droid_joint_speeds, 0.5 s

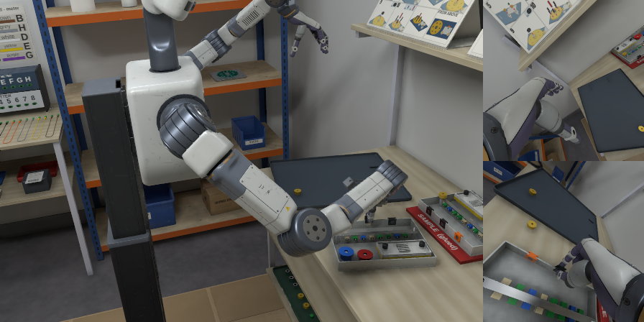R joints 41 25 -41 75 71 -70 -50, 591 -107 45, 0 2 -100, 27 96 2, 0, tips 15 36 124, 16 56 125, 7 45 63, -10 43 56, -22 42 51. L joints 96 57 -58 103 75 -98 40, 551 297 464, 0 0 -100, -100 0 0, 96, tips 15 12 123, 21 -106 124, 4 -106 125, -13 -107 122, -28 -104 102. Torso joints 765. Base. Camera -9 -1138 814, 19 88 -44, 97 -23 -6

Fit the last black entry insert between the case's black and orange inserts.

[-0.02, -0.02, 0.00, -0.04, 0.00, 0.03, -0.04, 1.00, 0.000, 0.000, 0.000, 0.000, 0.000, 0.000, 0.000, 0.000, 0.000, 0.000, 0.000, 0.000, 0.000, 0.000, 0.000, 0.00, 0.00, 0.00, 0.00, 0.00, 0.00, 0.00, 0.00, 0.000, 0.000, 0.000, 0.000, 0.000, 0.000, 0.000, 0.000, 0.000, 0.000, 0.000, 0.000, 0.000, 0.000, 0.000, 0.000, 0.000, 0.000, 0.000]
